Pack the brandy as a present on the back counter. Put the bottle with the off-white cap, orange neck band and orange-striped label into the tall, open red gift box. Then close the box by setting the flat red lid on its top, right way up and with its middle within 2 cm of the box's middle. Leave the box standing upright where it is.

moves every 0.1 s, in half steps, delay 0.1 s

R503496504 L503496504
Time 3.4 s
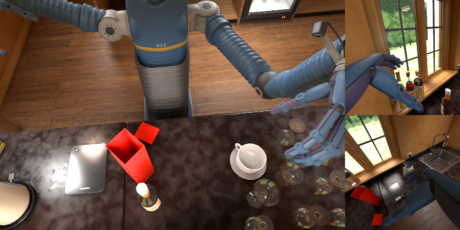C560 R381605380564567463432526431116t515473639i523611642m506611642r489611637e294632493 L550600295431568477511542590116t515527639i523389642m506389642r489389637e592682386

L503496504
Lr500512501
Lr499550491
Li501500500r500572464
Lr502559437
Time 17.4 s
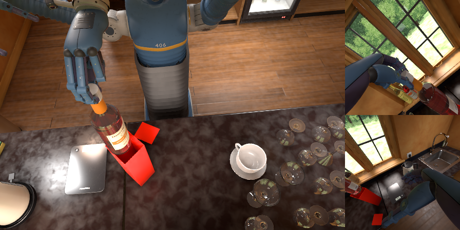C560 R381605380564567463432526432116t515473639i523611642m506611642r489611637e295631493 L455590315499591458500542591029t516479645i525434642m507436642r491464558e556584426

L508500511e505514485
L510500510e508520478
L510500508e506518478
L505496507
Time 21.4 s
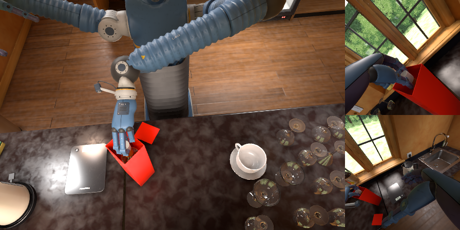C560 R381605380564567463432527432116t515473639i523611642m506611642r489611637e295631493 L455665315500592461500539592028t515478646i524434643m506436642r491464558e568604409

L503516506e492512487
L501508506e492510489
L501502504e492508491
L503498504e493504493
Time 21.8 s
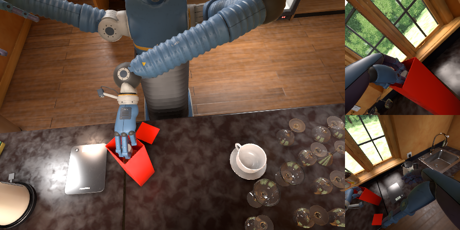C560 R381605380564567462432526432116t515473639i523611642m506611642r489611637e295631493 L454669315500592460500540592028t515478646i524434643m506436642r491464558e568605407

Le493504493
hold
hold
hold
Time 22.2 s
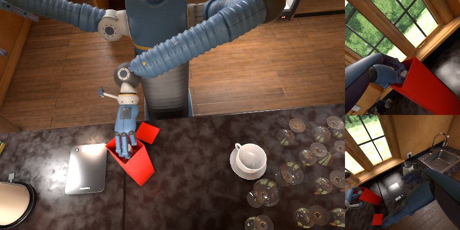C560 R381605380564567463432526432116t515473639i523611642m506611642r489611637e294631493 L455669315500592460500540592028t515478646i524434643m506436642r491464558e568605407

hold
L503492504
hold
hold
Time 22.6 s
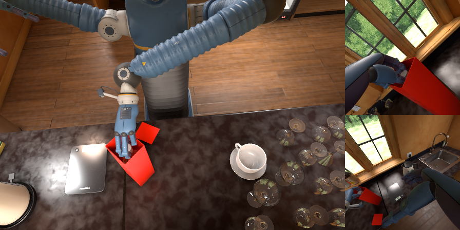C560 R381605380564567463432527432116t515473639i523611642m506611642r489611637e295631493 L455669315500592461500539592028t515478646i524434643m506436642r491464558e568605407

hold
L503490504
hold
hold
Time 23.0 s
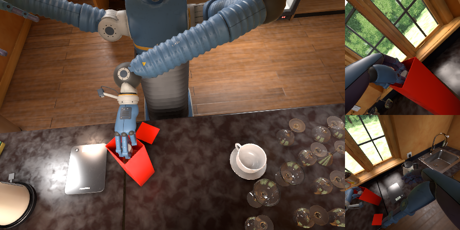C560 R381605380564567463432526432116t515473639i523611642m506611642r489611637e295631493 L455669315500592461500539592028t515478646i524434643m506436642r491464558e568605407

hold
hold
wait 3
L503496504500500500500t503470497i497517494m500513495
L503500504t501489500i499507498m500505498
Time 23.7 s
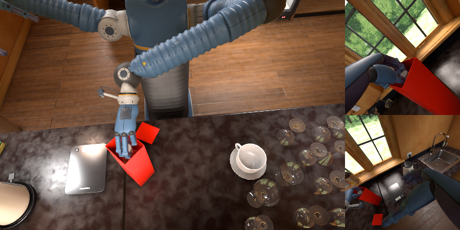C560 R381605380564567463432526432116t515473639i523611642m506611642r489611637e294631493 L455669315500592461500539592028t515478646i524434643m506436642r491464558e568605407

L500502502498500500500t500501500i501500500m499500500
Li500499500m500499500
hold
Lt500501500i499500499
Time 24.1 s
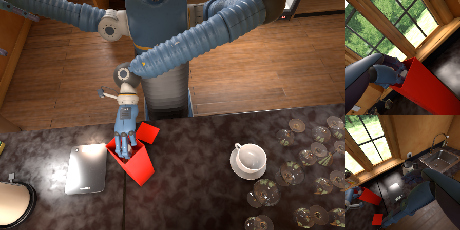C560 R381605380564567463432526432116t515473639i523611642m506611642r489611637e295631493 L454669315500592460500540592032t515480646i524431643m506433643r491464558e568606407

Lt500503500i500499499m500498499
Lt500503500i500498500m500497499
Lm500498500
Lt500500501i499499500
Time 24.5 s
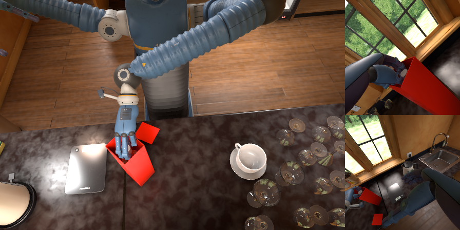C560 R381605380564567463432526432116t515473639i523611642m506611642r489611637e295631493 L454670315500592460500540592038t515483646i524429643m506431642r491464558e568606407

Lt500499500
hold
Li500501500
hold
